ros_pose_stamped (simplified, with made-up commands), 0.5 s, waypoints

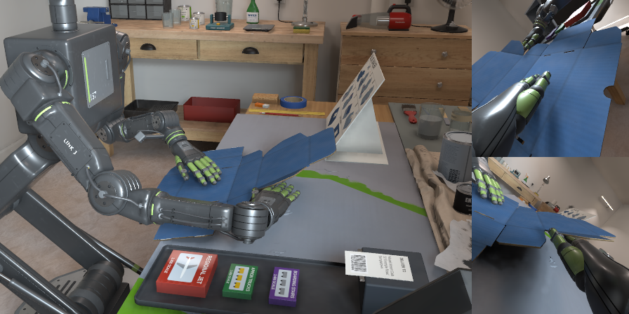R 573 -167 726, 11 52 -85, 15 84 53, 28, tips 58 103 75, 27 142 99, 4 150 106, -17 142 101, -40 121 88. L 323 52 691, 21 -19 -96, -71 65 -28, 31, tips 55 -104 74, 27 -144 97, 4 -155 100, -18 -146 96, -40 -122 85. Base. Camera 673 -1202 1324, -16 91 -38, 98 17 0
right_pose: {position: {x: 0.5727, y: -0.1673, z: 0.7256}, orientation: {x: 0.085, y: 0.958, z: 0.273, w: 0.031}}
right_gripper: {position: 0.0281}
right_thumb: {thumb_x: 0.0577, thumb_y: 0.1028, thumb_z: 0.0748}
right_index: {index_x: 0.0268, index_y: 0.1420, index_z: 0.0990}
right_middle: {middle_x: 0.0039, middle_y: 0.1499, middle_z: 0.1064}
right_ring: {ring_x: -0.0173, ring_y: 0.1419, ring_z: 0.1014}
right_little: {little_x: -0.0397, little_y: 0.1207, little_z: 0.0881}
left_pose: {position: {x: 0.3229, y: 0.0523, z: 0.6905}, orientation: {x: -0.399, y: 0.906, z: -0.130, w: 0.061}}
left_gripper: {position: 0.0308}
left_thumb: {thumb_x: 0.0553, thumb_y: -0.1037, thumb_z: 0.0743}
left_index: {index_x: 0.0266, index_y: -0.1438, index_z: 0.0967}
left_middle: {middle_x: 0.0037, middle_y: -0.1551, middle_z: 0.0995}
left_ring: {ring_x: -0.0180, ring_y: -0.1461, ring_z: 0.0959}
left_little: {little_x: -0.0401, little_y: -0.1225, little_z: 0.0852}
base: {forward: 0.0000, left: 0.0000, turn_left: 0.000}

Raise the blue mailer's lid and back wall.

right_pose: {position: {x: 0.5752, y: -0.1447, z: 0.7771}, orientation: {x: -0.024, y: 0.965, z: 0.229, w: 0.129}}
right_gripper: {position: 0.0269}
right_thumb: {thumb_x: 0.0553, thumb_y: 0.1044, thumb_z: 0.0733}
right_index: {index_x: 0.0266, index_y: 0.1446, index_z: 0.0947}
right_middle: {middle_x: 0.0039, middle_y: 0.1531, middle_z: 0.1024}
right_ring: {ring_x: -0.0180, ring_y: 0.1451, ring_z: 0.0972}
right_little: {little_x: -0.0396, little_y: 0.1225, little_z: 0.0856}
left_pose: {position: {x: 0.3202, y: 0.0531, z: 0.6824}, orientation: {x: -0.396, y: 0.910, z: -0.112, w: 0.048}}
left_gripper: {position: 0.0159}
left_thumb: {thumb_x: 0.0547, thumb_y: -0.1040, thumb_z: 0.0744}
left_index: {index_x: 0.0273, index_y: -0.1435, index_z: 0.0965}
left_middle: {middle_x: 0.0062, middle_y: -0.1450, middle_z: 0.1106}
left_ring: {ring_x: -0.0167, ring_y: -0.1402, ring_z: 0.1028}
base: {forward: 0.0000, left: -0.0001, turn_left: 0.000}
